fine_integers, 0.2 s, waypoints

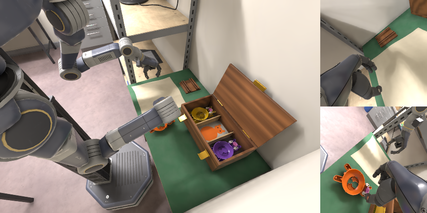R 368 15 86, 25 6 -97, -26 97 0, 32, tips 15 15 124, 15 79 125, 7 43 74, -10 40 66, -21 39 60. L 351 318 74, 0 0 -100, -97 -23 0, 45, tips 15 -17 124, 24 -77 125, 6 -77 126, -10 -40 66, -22 -40 59. Base. Camera 306 -369 656, 7 61 -79, 99 -15 -3
36822,1514,8618,-3753,28587,460,3170,1478,1452,12428,1512,7899,12543,657,4345,7418,-971,4043,6622,-2097,3896,5955,35073,31778,7434,-24625,19431,-5,4475,1464,-1716,12425,2402,-7683,12547,646,-7701,12565,-970,-3995,6609,-2169,-3958,5929,0,0,0

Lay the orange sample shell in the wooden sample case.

37218,1588,7340,-3755,28590,463,3194,1489,1513,12429,1515,7840,12546,658,4346,7365,-974,4050,6594,-2137,3971,5882,35057,31777,7443,-24621,19427,2,4492,1478,-1690,12426,2399,-7694,12546,643,-7708,12561,-974,-3990,6590,-2129,-3953,5868,-25,-3,0
